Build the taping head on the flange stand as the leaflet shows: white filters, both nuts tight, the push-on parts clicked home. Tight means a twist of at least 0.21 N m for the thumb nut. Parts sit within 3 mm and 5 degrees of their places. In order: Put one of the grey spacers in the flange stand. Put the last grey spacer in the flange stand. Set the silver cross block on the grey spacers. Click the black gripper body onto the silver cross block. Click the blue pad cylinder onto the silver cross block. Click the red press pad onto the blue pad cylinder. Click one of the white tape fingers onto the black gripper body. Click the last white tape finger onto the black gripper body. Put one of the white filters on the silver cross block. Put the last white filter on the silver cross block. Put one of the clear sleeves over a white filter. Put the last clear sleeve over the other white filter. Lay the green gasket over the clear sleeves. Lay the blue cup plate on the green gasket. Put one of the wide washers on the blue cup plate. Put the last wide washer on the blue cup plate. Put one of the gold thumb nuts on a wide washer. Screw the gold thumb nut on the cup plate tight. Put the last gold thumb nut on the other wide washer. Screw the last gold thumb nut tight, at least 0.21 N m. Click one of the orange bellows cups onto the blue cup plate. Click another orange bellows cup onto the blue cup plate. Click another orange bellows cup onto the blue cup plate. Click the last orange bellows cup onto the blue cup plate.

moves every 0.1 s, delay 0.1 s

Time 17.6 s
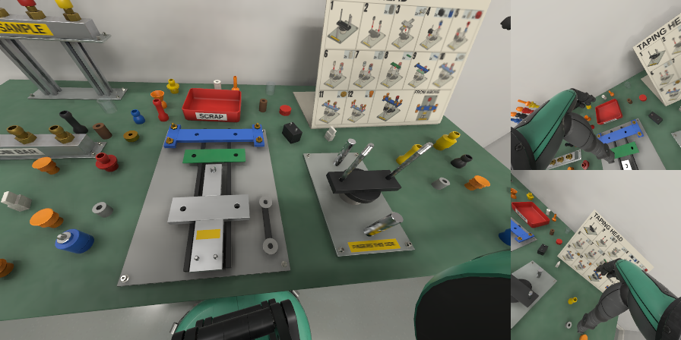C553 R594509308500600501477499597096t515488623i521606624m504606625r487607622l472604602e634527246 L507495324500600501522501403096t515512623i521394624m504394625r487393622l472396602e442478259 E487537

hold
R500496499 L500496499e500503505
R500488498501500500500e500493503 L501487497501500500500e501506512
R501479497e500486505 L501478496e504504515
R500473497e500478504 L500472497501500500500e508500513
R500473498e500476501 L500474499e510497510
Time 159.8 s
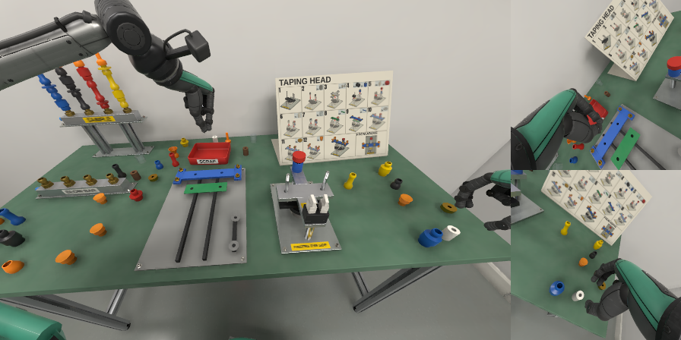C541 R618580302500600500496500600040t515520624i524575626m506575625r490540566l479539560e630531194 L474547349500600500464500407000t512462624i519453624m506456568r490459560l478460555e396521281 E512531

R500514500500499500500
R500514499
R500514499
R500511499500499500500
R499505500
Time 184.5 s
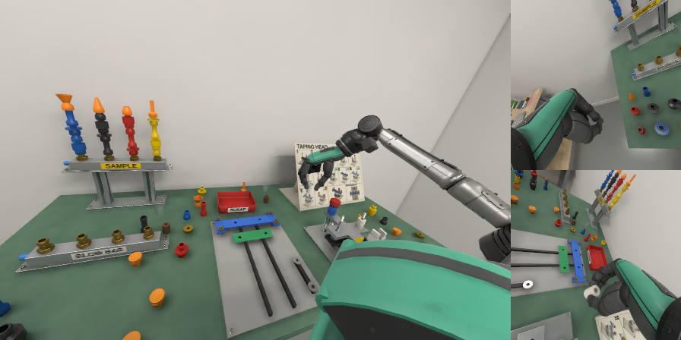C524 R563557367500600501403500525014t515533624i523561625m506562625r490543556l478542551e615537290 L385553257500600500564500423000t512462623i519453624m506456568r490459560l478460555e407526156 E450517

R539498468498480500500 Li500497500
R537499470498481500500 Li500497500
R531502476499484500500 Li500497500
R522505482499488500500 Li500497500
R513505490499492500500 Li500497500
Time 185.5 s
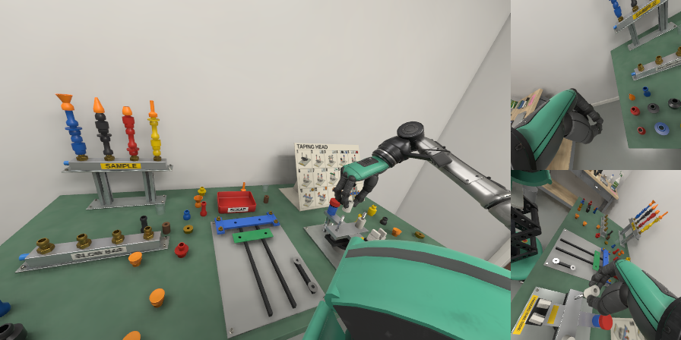C524 R581559352500600500400500492014t515532624i524561625m507562625r490543556l478542551e617540282 L385553257500600500564500423000t512462623i519453624m506456568r490459560l478460555e407526156 E450517

R500503500 Lt501498499i500497500
R500505499 Li500496500
R499506499 Li500496500
R499506499 Li500497500
R499505500 Li500497500
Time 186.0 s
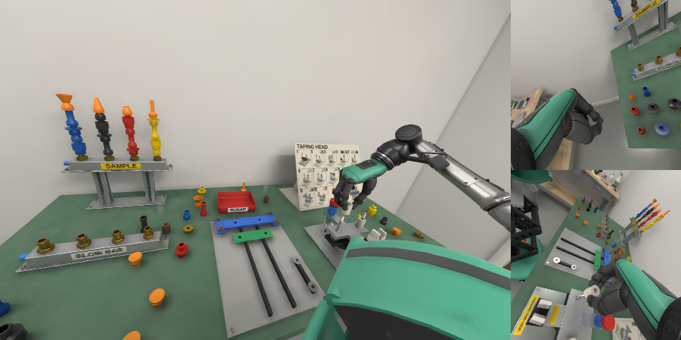C524 R581561352500600500400500492014t515532624i524561625m507562625r490543556l478542551e617540281 L385553257500600500564500423000t512462623i519452625m506456568r490459560l478460555e407526156 E450517

R500505500 Lt501497499i500497500
R500505500 Li500497500
R500505500 Li500497500
R500505500 Li500497500
R500506500 Li500497500
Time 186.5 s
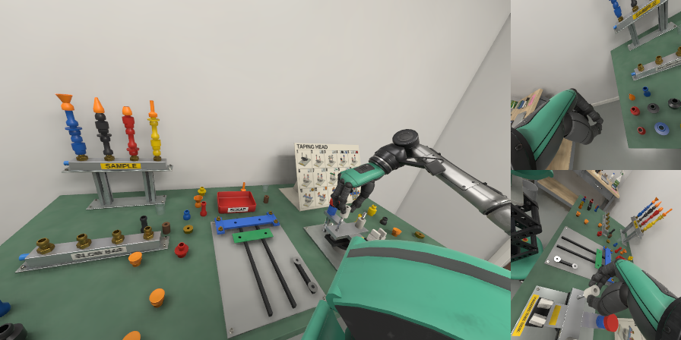C524 R580564352500600500400500492014t515532624i524561625m507562625r490543556l478542551e618541280 L385553257500600500564500423000t512462623i519452625m506456568r490459560l478460555e407526156 E450517

R500506500 Li500497500
R500505499 Li500497500
R500505499 Li500497500
R500505500 Li500497500
R500505500 Li500497500
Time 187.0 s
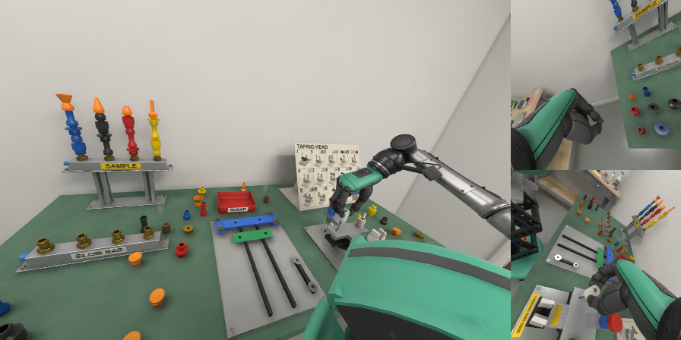C524 R580567352500600500400500492014t515532624i524561625m507562625r490543556l478542551e618541280 L385553257500600500564500423000t512462623i519452625m506456568r490459560l478460555e407526156 E450517

R500505500 Li500497500
R500506500 Li500497500
R500506500t502507498i499496499 Li500497500
R500505499 Li500497500
R500505499 Li500497500
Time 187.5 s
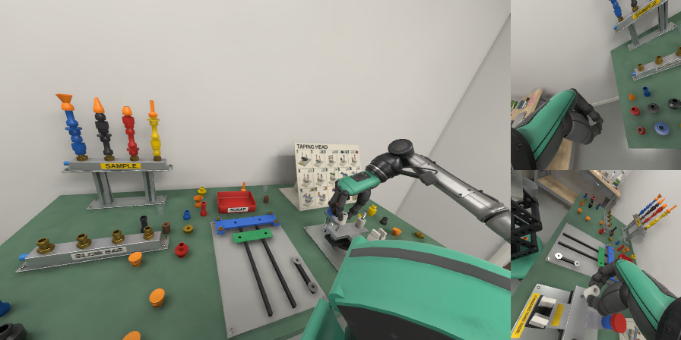C524 R580570352500600500400500492014t516532624i524561625m507562625r490543556l478542551e618542279 L385553257500600500564500423000t512462623i519452625m506456568r490459560l478460555e407526156 E450517

R500506500 Li500497500
R500506500 Li500497500
R500505500 Li500497500
R500505499 Li500497500
R500505499 Li500497500
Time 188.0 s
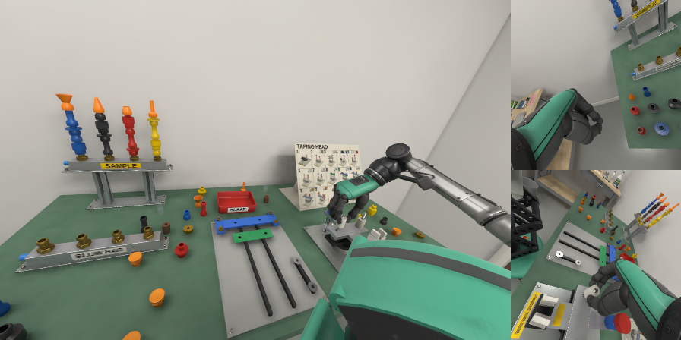C524 R580574352500600500400500492014t516532624i524561625m507562625r490543556l478542551e618543278 L385553257500600500564500423000t512462623i519452625m506456568r490459560l478460555e407526156 E450517

R500505499 Li500497500
R500506500 Li500497500
R500506500 Li500497500
R500505499t502508498 Li500497500
R500505499 Li500497500
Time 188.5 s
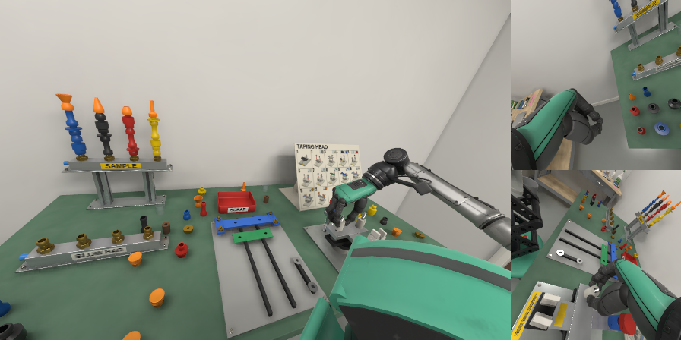C524 R580576352500600500400500492014t516532624i524561625m507562625r490543556l478542551e618543278 L385553257500600500564500423000t512462623i519452625m506456568r490459560l478460555e407526156 E450517

R500506500 Li500497500
R500506500t502509498 Li500497500
R500505499t501508498 Li500497500
R500500500t501509498 Li500497500
R500499500t501510497i499495498
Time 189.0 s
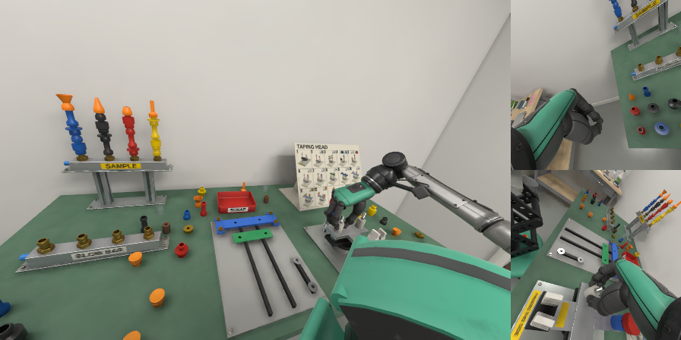C524 R580578352500600500400500492014t516532624i524561625m506561625r490543556l478542551e618544278 L385553257500600500564500423000t512462623i519452625m506456568r490459560l478460555e407526156 E450517

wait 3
Lt502497500
Rt501509498
Rt500504499i499498499m500498499 Li500498500
R500499500t500499500i500501500m500501500 Li500498500
hold
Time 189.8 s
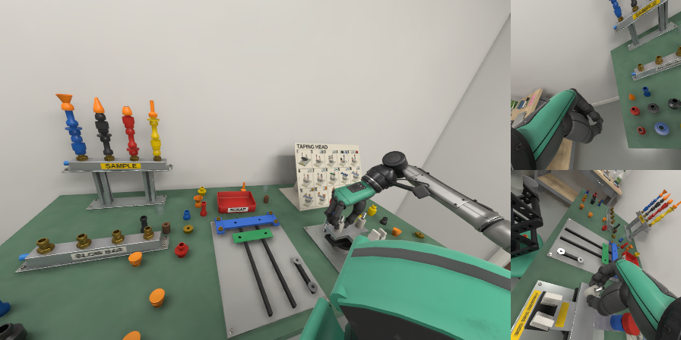C524 R580578352500600500400500492015t516531624i524561625m506562625r490543556l478542551e618544278 L385553257500600500564500423000t512462623i519452625m506456568r490459560l478460555e407526156 E450517

Rt500499500i500502500m500502500
Rt500498500i500502500m500502500 Li500497500
Rt500497500i500503500m500504500 Li500497500
Rt500493500i500507500m500506500r500498503l500499503 Li500497500
Rr500498506
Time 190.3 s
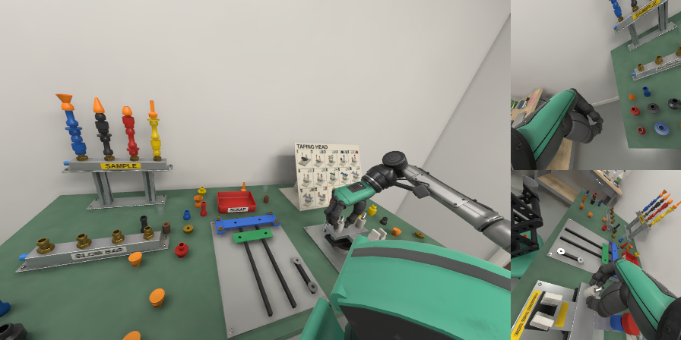C524 R581578352500600500400500492026t516526624i524567625m506568625r490541558l478541553e618544278 L385553257500600500564500423000t512462623i519452625m506456568r490459560l478460555e407526156 E450517

Rr500498506l501498506
Rr500500503
Rm500501500r500500502l500500503
R500493500r500500502l500500502
R500481500t499499500i500501500m500501500l500500502
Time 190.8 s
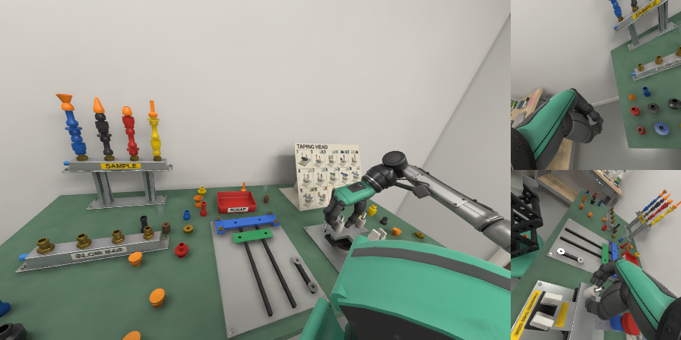C524 R581576352500600500400500492032t516523624i524570625m507570625r490540564l478540558e618543278 L385553257500600500564500423000t512462623i519452625m506456568r490459560l478460555e407526156 E450517

R499469500500503500500t499494500i500507500m500506500r500500502
R497462502500506500500t500489500i500511500m500511500r500500502 Li500497500
R490466507500511500500 Li500497500
R481477514500516500500t500494500 Li500497500
R475489520500518500500 Li500497500
